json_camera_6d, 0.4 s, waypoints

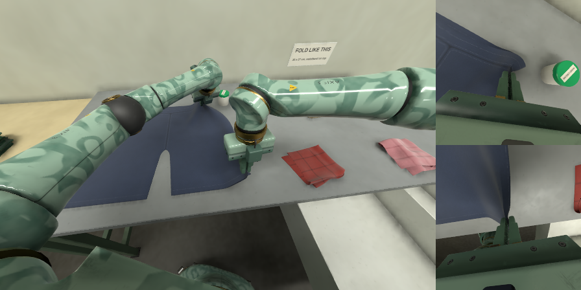R 79 66 416, 6 73 69, 97 -19 12, 5. L -70 -197 679, -20 18 96, 92 -31 25, 4. Base. Head 14 49. Camera 1276, 0 -66 -75
{"right": {"position": [0.079, 0.066, 0.416], "rotation": [-0.216, -0.661, 0.718, 0.975, -0.188, 0.120], "gripper": 0.005}, "left": {"position": [-0.070, -0.197, 0.679], "rotation": [-0.342, -0.934, 0.102, 0.918, -0.309, 0.250], "gripper": 0.004}, "base": [0.000, 0.000, 0.000], "head": [0.249, 0.849]}

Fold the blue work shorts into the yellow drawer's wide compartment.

{"right": {"position": [0.056, 0.037, 0.376], "rotation": [-0.206, -0.658, 0.724, 0.975, -0.203, 0.093], "gripper": 0.000}, "left": {"position": [-0.086, -0.219, 0.652], "rotation": [-0.346, -0.932, 0.108, 0.923, -0.318, 0.215], "gripper": 0.006}, "base": [0.000, 0.000, 0.000], "head": [0.247, 0.849]}
